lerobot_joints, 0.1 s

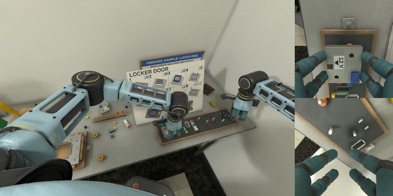R joints 77 45 -87 72 72 -91 43, 545 -353 90, -7 -25 -97, 97 -26 0, 18, tips 18 -17 131, 19 17 131, -19 17 131, -19 -17 131. L joints 77 13 -98 96 -104 81 114, 389 -28 64, 0 0 -100, 88 48 0, 50, tips 18 32 130, 19 -33 131, -19 -33 131, -19 33 131. Torso joints 768. Base. Camera 129 18 613, 61 16 -77, 25 -97 0
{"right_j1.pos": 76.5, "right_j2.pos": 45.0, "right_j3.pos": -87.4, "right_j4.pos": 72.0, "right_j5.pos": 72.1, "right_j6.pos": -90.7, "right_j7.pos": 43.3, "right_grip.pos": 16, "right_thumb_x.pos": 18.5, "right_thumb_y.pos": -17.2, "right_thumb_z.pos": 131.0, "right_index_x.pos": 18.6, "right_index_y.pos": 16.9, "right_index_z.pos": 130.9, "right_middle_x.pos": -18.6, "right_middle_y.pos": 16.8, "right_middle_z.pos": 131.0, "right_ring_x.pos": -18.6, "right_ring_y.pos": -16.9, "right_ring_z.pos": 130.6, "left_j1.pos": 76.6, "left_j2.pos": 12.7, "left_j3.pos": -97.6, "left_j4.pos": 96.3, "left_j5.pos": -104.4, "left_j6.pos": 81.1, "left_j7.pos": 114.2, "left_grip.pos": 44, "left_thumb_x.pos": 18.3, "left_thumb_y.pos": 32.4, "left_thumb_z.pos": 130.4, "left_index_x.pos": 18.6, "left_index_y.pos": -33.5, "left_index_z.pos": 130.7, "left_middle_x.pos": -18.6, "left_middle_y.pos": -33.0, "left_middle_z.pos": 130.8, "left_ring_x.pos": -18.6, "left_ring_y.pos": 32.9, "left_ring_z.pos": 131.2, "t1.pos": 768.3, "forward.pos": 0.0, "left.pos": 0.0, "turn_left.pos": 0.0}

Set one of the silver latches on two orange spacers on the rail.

{"right_j1.pos": 76.5, "right_j2.pos": 45.0, "right_j3.pos": -87.4, "right_j4.pos": 72.1, "right_j5.pos": 72.1, "right_j6.pos": -90.7, "right_j7.pos": 43.3, "right_grip.pos": 16, "right_thumb_x.pos": 18.4, "right_thumb_y.pos": -17.3, "right_thumb_z.pos": 131.0, "right_index_x.pos": 18.6, "right_index_y.pos": 17.0, "right_index_z.pos": 130.9, "right_middle_x.pos": -18.6, "right_middle_y.pos": 16.5, "right_middle_z.pos": 130.9, "right_ring_x.pos": -18.6, "right_ring_y.pos": -17.0, "right_ring_z.pos": 130.5, "left_j1.pos": 76.1, "left_j2.pos": 12.5, "left_j3.pos": -98.2, "left_j4.pos": 95.8, "left_j5.pos": -105.0, "left_j6.pos": 80.5, "left_j7.pos": 114.1, "left_grip.pos": 31, "left_thumb_x.pos": 18.3, "left_thumb_y.pos": 14.0, "left_thumb_z.pos": 125.8, "left_index_x.pos": 18.6, "left_index_y.pos": -2.6, "left_index_z.pos": 120.8, "left_middle_x.pos": -18.6, "left_middle_y.pos": -2.1, "left_middle_z.pos": 120.8, "left_ring_x.pos": -18.6, "left_ring_y.pos": 2.9, "left_ring_z.pos": 122.2, "t1.pos": 768.4, "forward.pos": 0.0, "left.pos": 0.1, "turn_left.pos": 0.0}
